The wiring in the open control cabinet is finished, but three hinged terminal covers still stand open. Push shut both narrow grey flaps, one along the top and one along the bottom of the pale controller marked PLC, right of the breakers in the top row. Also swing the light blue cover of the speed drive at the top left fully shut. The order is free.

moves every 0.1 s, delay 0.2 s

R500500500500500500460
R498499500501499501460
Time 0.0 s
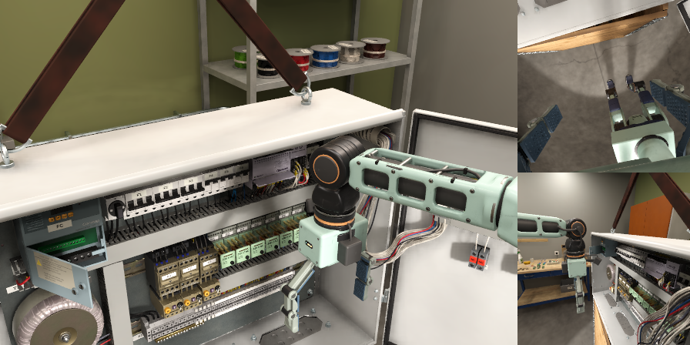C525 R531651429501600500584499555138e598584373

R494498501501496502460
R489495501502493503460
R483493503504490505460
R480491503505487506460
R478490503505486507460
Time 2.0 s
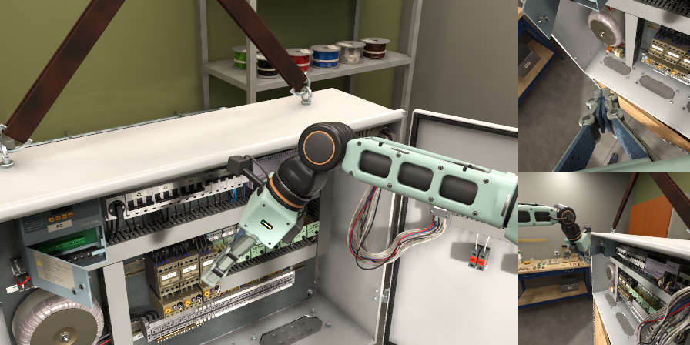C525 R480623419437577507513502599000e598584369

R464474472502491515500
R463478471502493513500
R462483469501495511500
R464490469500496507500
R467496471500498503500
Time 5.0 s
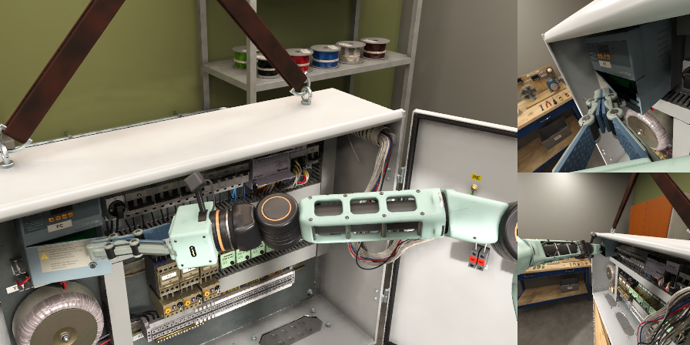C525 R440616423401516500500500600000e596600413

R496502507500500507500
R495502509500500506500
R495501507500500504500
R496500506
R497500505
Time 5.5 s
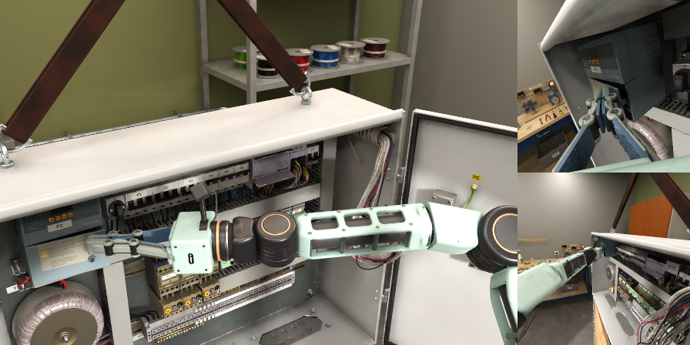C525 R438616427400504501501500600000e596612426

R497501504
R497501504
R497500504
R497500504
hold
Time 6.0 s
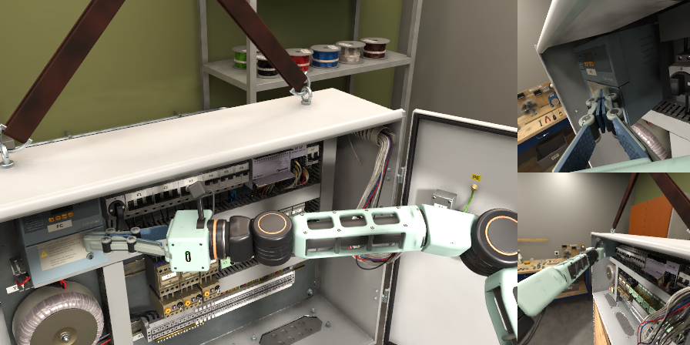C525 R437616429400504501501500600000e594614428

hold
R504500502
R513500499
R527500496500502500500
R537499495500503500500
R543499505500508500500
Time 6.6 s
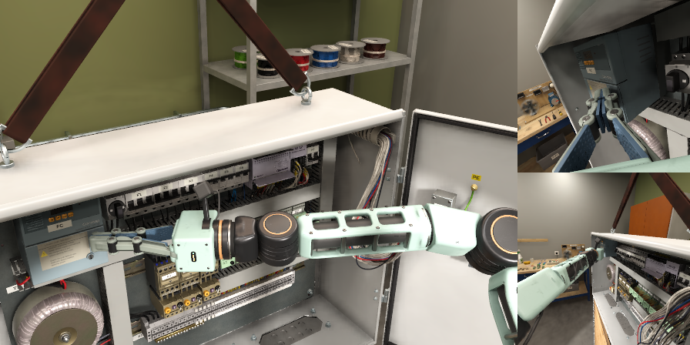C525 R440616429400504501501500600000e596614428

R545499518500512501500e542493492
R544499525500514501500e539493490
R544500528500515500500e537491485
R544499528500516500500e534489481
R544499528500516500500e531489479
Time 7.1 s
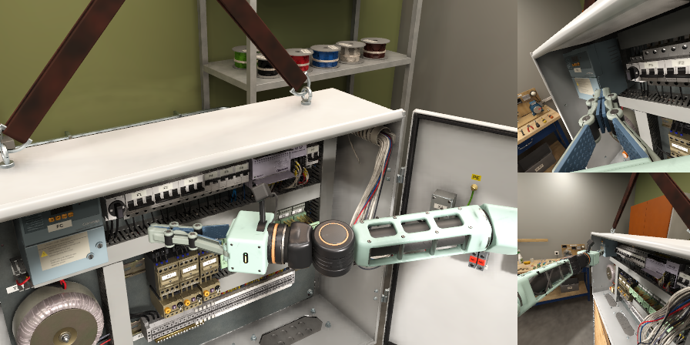C525 R463616435402502521521500598000e617610425

R544500529500516500500
R544500529500516500500
R544499529500516501500
R544499529501517501500e522494479
R545499529501517500500e520495480
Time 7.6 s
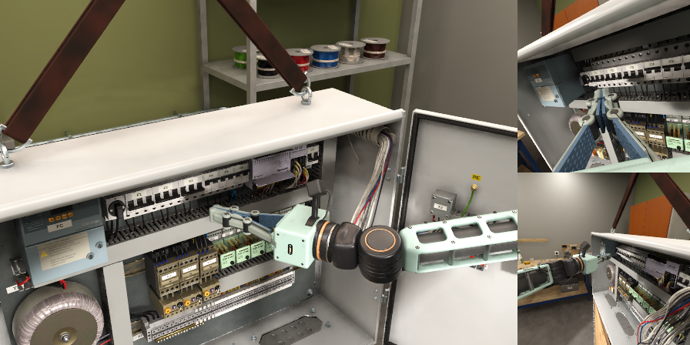C525 R487615450412502548548500588000e634605414

R545499529500516500500
R544500528500516501500
R543500528500516501500
R539500526500515500500
R537499523500514500500e507497487
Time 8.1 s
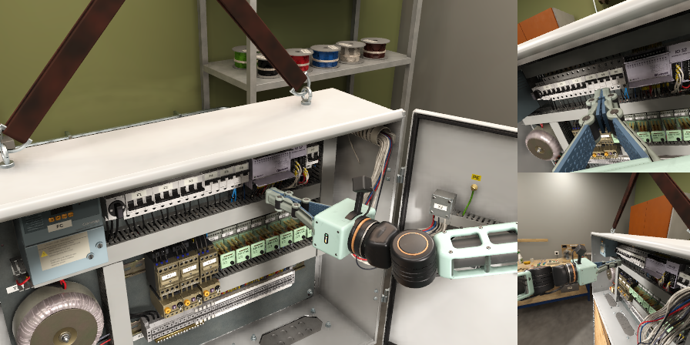C525 R511615465430500571571500570000e645603403

R528499517500510500500
R519500512500507500500
R509500506500504500500
R502500502
hold
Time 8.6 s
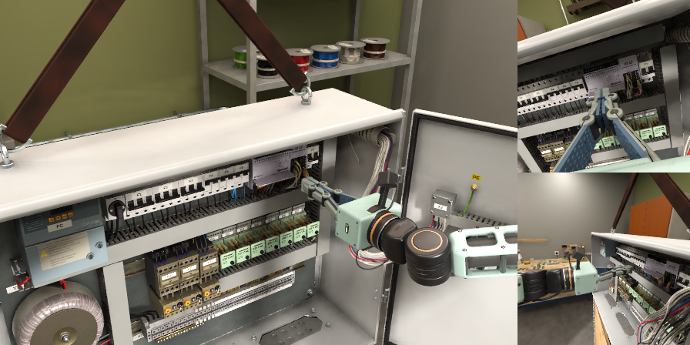C525 R526615475445500583583500555000e649601396

hold
R495501506
R489501513
R482501522500501500500
R478500527
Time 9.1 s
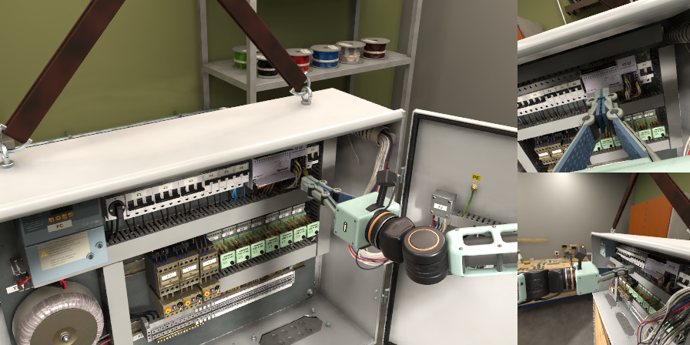C525 R525615477445500584584500555000e648601397

R477500530500501500500e472498518
R478500530e474501519
R482500525e479502516
R487499517e486502512
R493494512e491501506
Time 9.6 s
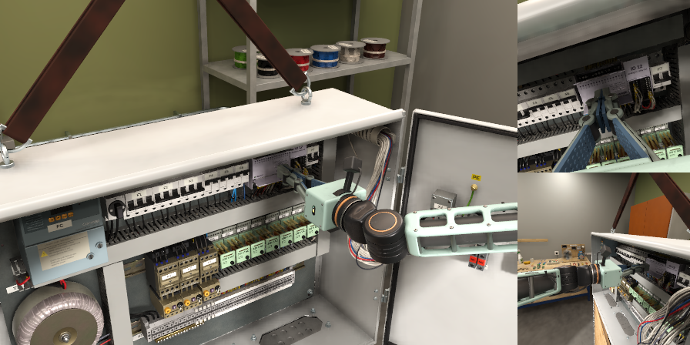C525 R514615492446500584584500554000e634599405

R496490508e494499500
R498487503e496496495
R499486501e498495494
R499486502
R498492504
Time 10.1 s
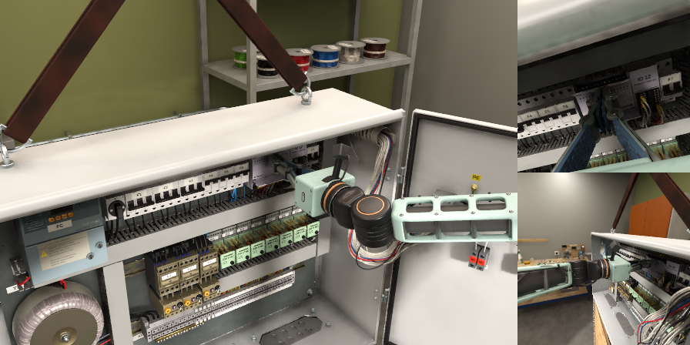C525 R510611497446501584584500554000e629599407

R496496506
R496499507
R496500507
hold
hold
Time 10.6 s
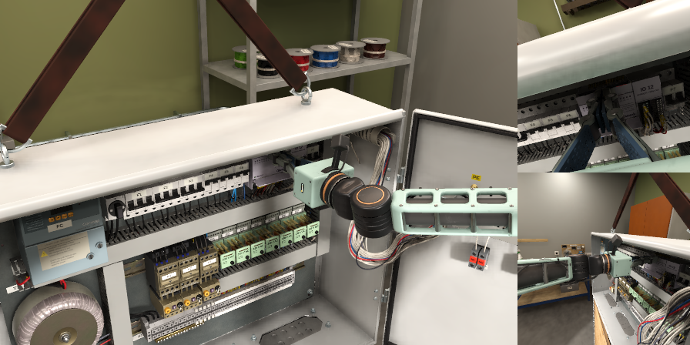C525 R510607497446501584584500554000e628598406

R499501501
R502503497
R503511495
R503517496
R501523499e504510513
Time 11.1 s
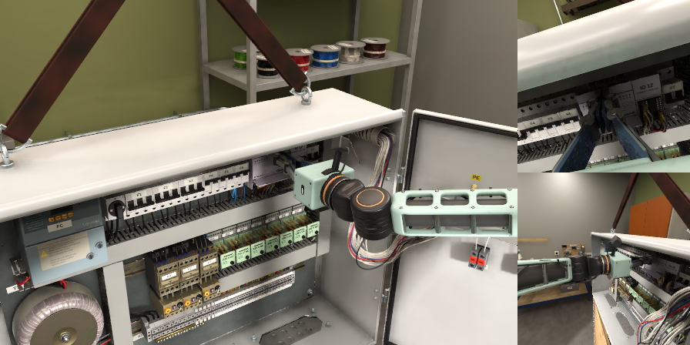C525 R510608497446500584584500554000e628597405

R500525500e503511515
R501524500e502510513
R499522500e500509512
R497519503e498508511
R496512507e496506510
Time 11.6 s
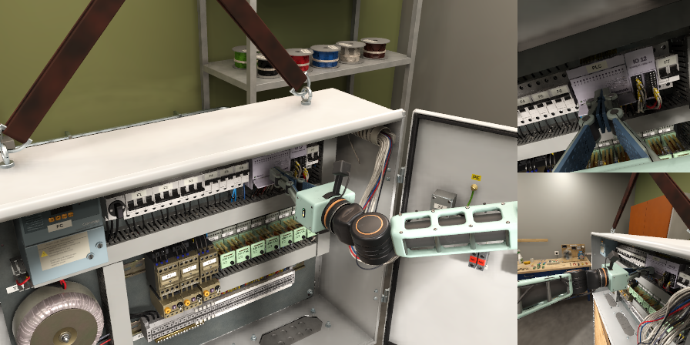C525 R511621496446500584584500554000e630603412

R496505507e495504507
R496503508e495503506
R496502507e496502504
Re497501503
hold
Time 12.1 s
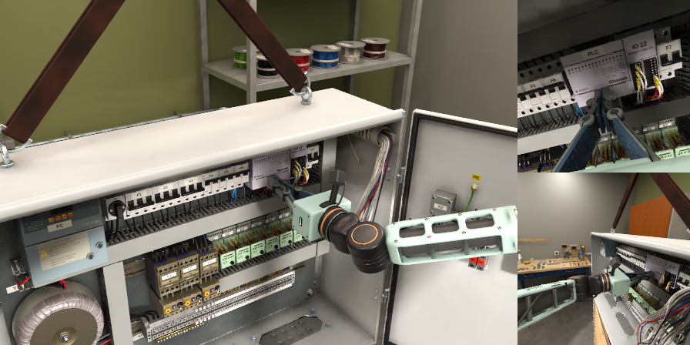C525 R510624497446500584584500554000e629605416

hold
R500501501
R505501494500500500540
R512500481500500500540e513494486
R519496468500500500540e518491478
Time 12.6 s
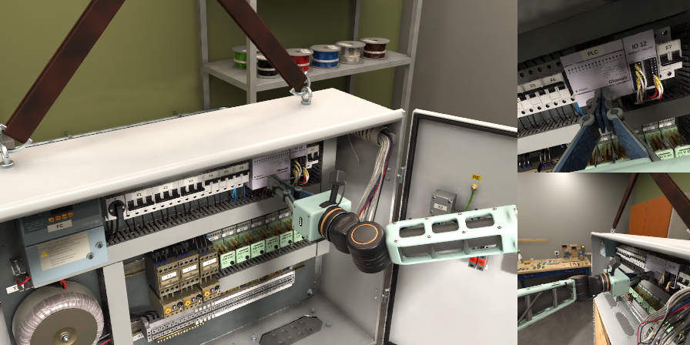C525 R510625497446500584584500554000e629604415

R521493460500501500540e522490472
R520492458500500500540e523491471
R519492460500500500540e523494473
R518493464500500500540e521498478
R513495472500500500540e517501485
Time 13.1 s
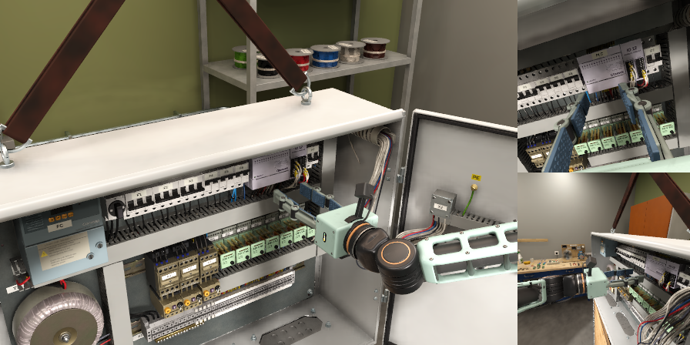C525 R520622479446500584584500554060e639600403

R508496481500500500540e511502491
R504498490500500500540
R502499497500500500528
hold
hold
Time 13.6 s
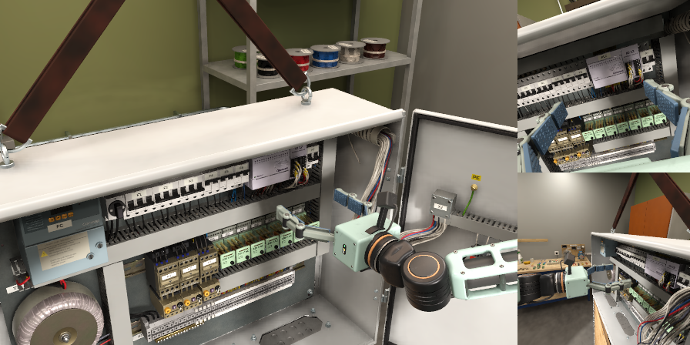C525 R525620467446500584584500554131e647600396

hold
hold
hold
hold
hold
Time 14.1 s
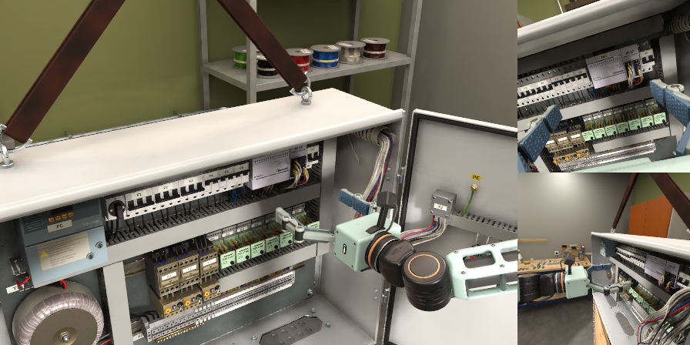C525 R525620468446500584584500554138e648600396

hold
hold
hold
hold
hold
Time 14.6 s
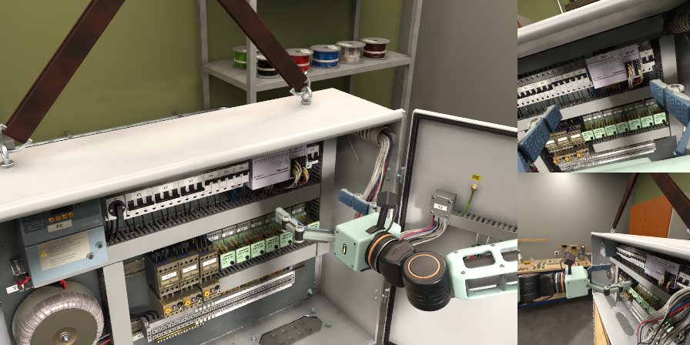C525 R525620468446500584584500554138e648600396

done
